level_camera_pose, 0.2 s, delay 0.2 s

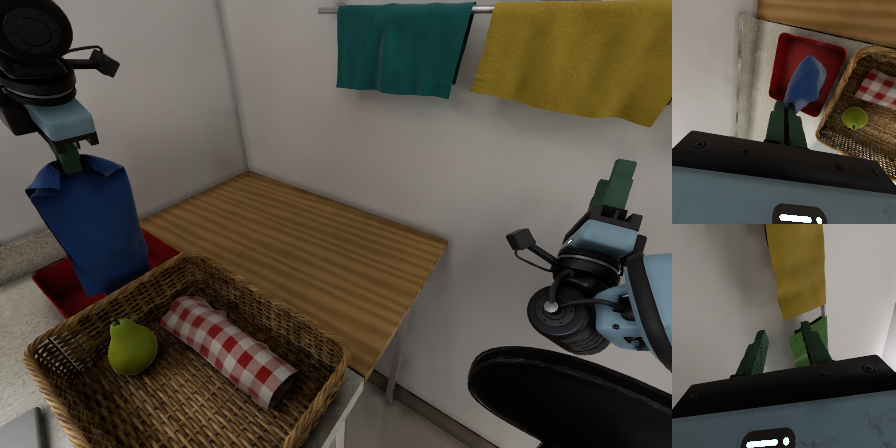R 386 187 375, 45 -61 65, -35 -79 -50, 45. L -398 179 417, -39 88 27, 73 47 -50, 3. Base. Head 10 35. Camera 1392, 0 57 82, 100 0 0
R596547344545439565465421450045 L401545354461588527573547450003 B500500500 E500500

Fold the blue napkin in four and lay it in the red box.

R597547344 L401545354461588527573547450000 E500499
